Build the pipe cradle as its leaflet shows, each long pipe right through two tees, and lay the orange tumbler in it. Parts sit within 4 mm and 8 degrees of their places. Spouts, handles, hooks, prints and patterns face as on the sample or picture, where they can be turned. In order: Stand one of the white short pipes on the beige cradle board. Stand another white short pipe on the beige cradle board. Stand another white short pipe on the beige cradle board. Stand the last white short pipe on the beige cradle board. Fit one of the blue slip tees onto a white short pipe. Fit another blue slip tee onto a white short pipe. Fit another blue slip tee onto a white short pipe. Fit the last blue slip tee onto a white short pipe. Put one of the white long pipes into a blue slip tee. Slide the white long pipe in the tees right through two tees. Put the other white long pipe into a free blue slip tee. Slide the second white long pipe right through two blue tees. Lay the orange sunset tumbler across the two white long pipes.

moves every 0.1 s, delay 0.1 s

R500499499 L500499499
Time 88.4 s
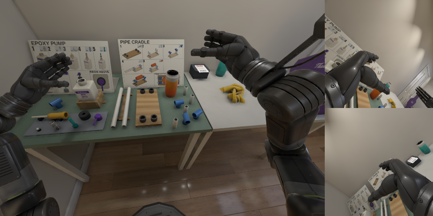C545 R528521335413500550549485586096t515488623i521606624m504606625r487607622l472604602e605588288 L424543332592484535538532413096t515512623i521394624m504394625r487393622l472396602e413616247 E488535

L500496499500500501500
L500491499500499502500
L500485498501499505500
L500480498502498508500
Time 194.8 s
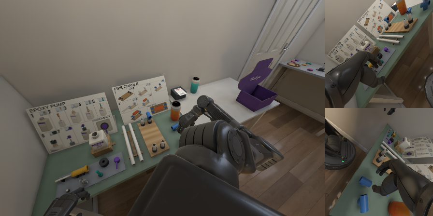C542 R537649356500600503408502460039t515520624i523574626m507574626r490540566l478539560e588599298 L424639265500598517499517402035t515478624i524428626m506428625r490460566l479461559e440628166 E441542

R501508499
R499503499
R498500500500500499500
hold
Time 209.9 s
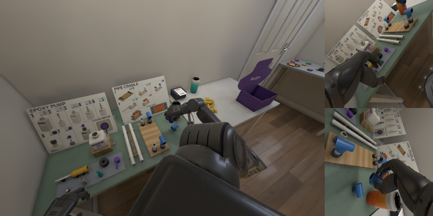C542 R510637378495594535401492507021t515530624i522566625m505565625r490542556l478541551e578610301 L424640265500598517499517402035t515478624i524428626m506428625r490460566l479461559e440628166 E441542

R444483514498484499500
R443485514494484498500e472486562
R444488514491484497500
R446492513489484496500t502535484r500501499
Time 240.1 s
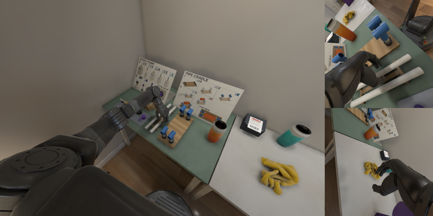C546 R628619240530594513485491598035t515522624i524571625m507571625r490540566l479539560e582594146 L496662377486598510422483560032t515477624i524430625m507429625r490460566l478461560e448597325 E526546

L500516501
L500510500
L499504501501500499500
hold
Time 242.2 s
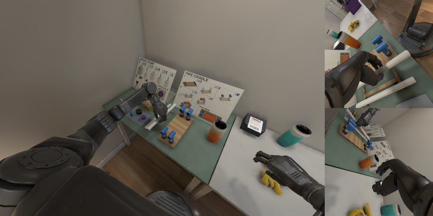C546 R595619289519587545453468582037t515521624i524573625m507573625r490540566l479539560e602608177 L492644363492599508421489561015t515467623i525438624m505437624r490460559l479460554e428600319 E526546

R452504528503494505500 L485480447496500495500
R450504524502494505500 L485484445496500495500
R449504521501493504500e478526532 L485487445496500495500t504467485r499499499l500499499
R448505517500493504500 L485490444496499495500
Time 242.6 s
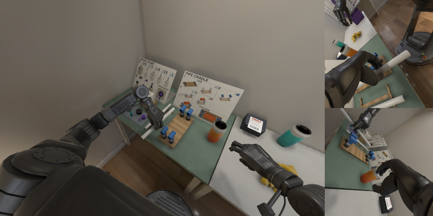C546 R576621300510587549449463577037t515521624i524573625m507573625r490540566l479539560e596618191 L487637342498600503420497561015t515467623i525438624m505437624r490459557l479460552e412601308 E526546

R447506514499493504500 L485493444496499495500
R448507512499493504500 L485496443496500495500r500499499l500499499
R451508513498493504500 L486499443496500495500
R457509520498493503500e477513531 L486502444496500494500
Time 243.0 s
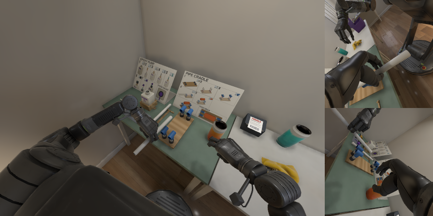C546 R554624306501588548443461572037t515521624i524573625m507573625r490540566l479539560e586626201 L481634320505600499420505560015t515467623i525438624m505437624r490458556l478459551e397598296 E526546

R461509528497493502500e478511539 L487505444496500494500e464478466
R462510534498493502500e479508542 L488511447496500494500
R461512536498492502500e479504542 L490517450495500495500t504468485r500499500
R461515536498492501500e488499541 L494522462496500495500
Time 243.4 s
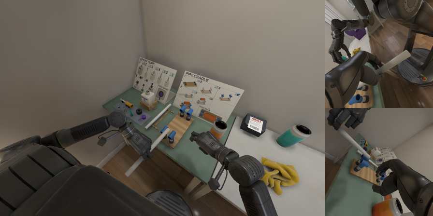C546 R538628317494589545437462568037t515521624i524573625m507573625r490540566l479539560e578629218 L477638298513599494421514559015t515467623i525438624m505437624r490458556l478458551e385590282 E526546

R461517535498492501500e502492543 L498524474497500496500
R464521534499492501500e514486542 L501521488498500497500
R467525532500493502500e511486537 L503515497
R474528526501494502500 L503508501499500500500
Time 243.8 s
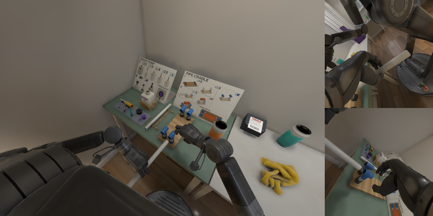C546 R522636331488590542430463561037t515521624i524573625m507573625r490540566l479539560e580625234 L476646288518598490422520559015t515467623i525438624m505437624r490457556l478458551e384592275 E526546

R481528518502494502500
R490522510502496502500
R497515504502498502500
hold
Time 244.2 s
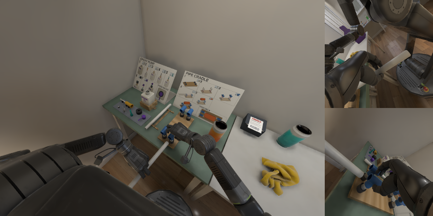C546 R514646338484589542427460556037t515521624i524573625m507573625r490540566l479539560e578624238 L476648288518598489422521559015t515467623i525438624m505437624r490457556l478458551e384593275 E526546

R502503499
hold
hold
hold
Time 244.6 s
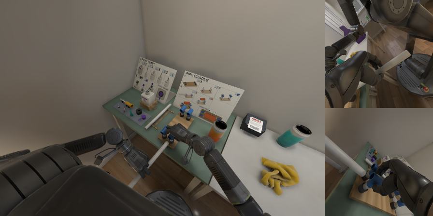C546 R514647338483589543427459555037t515521624i524573625m507573625r490540566l479539560e578624238 L476648288518598489422521559015t515467623i525438624m505437624r490457556l478458551e384593275 E526546

hold
hold
R502499499
R502499499500499500500 L502498500
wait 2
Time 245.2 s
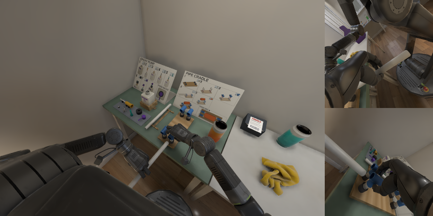C546 R515647337483589543427459555037t515521624i524573625m507573625r490540566l479539560e579623238 L476648289518598489422521559015t515467623i525438624m505437624r490457556l478458551e384593275 E526546

hold
R502499500t500505500i500495500m500495500 L502498498502498498500
R504499501500499500500t500511500i500489500m500490500 L503497497504497497500i496519493
Rt500505500i500495500m500495500 L505497500504497498500
Rt501508498i499497499m500498499r500500499l500500499 L507498505502499499500
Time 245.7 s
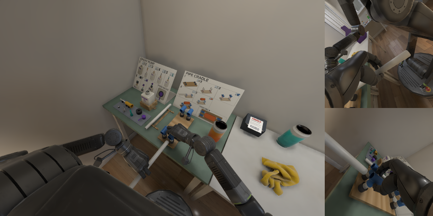C546 R515647338482589543426459554025t515527624i524567626m507567625r490540566l479539560e580623238 L477647288521598493421521557015t515467623i523438625m505437624r490457556l478458551e383592273 E526546

Rt502521492i498491496m499492496r500500497l500500498 L507498508
Rt504533486i498483494m499485493l501500497 L506499507
Rt504532486i498482494m499485493r500500497 Lt504469486i498518493m501516493
Rt504533486i498480494m499483494r500500497l501500497
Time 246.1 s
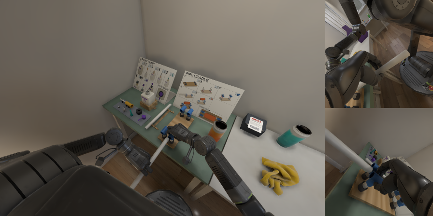C546 R515647338482589543426460554022t515530623i523568625m506567624r490540564l479539558e580623238 L479647290521598494421521557015t515467623i523437625m505438624r490457556l478458551e385594275 E526546

Rr500500497
Rr500500497l500500498 Lt504470487m499515493
Rr500500497l500500498 Lt504471487i497517493
Lm498514493
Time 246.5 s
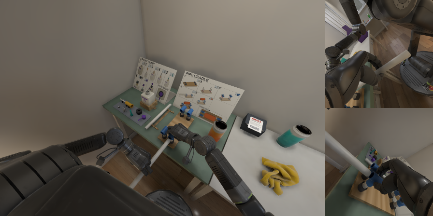C546 R515647338482589543426459554021t515530623i524567625m506566624r491540559l479539554e580623238 L479647291521598494421521557015t515467623i524438625m507437625r490457556l478458551e385594275 E526546

Rt503534485r499501498l500501498 Lt503472488i497516494
hold
Lt504471487i498517494m500515493
Rr500501499l500501499
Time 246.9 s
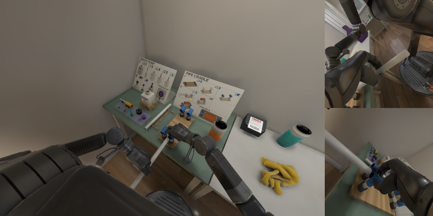C546 R515647338482589543426459554021t515530623i524567625m506566624r490541558l479540552e580623238 L479647291521598494421521557015t515467623i522437625m506437625r490457556l478458551e385594275 E526546

L499500499501499499500
L498500498
Rr500501499l500501499 L498499496
L498499496t503471488m498514494
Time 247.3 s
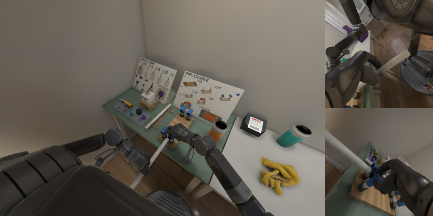C546 R515647338482589543426459554021t515530623i524567625m506566624r490541557l478541551e580623238 L478647290522597495420521557015t516467623i523438625m508437625r490457556l478458551e384593274 E526546

L498499496
hold
L502499501t503472488i498516494
L504499504
